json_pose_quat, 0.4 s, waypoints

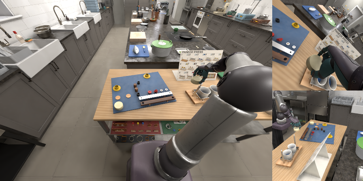R 520 -290 1082, 0 0 -100, 99 13 0, 39, tips 15 10 124, 15 83 125, 6 44 67, -10 41 60, -21 40 54. Base. Head 0 48. Camera 21 152 1511, 67 0 -74, 0 -100 0
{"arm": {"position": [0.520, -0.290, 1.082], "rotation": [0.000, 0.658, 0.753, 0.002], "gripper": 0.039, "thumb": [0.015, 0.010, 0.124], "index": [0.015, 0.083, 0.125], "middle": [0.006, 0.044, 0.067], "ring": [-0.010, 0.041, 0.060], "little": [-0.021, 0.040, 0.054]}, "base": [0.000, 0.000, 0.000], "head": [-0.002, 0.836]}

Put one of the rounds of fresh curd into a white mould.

{"arm": {"position": [0.538, -0.404, 1.099], "rotation": [0.002, 0.658, 0.753, 0.001], "gripper": 0.025, "thumb": [0.015, 0.015, 0.124], "index": [0.015, 0.079, 0.125]}}
